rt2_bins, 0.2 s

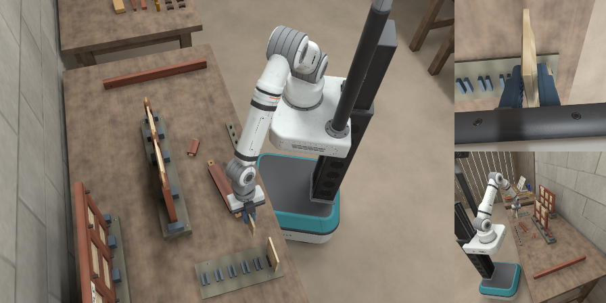R 200 543 124, -18 19 -96, -88 -47 7, 15. Base. Camera 177 1111 1334, 9 -56 -82, -99 -16 0

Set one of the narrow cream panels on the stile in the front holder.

0 145 87 132 119 133 129 236 128 128 128
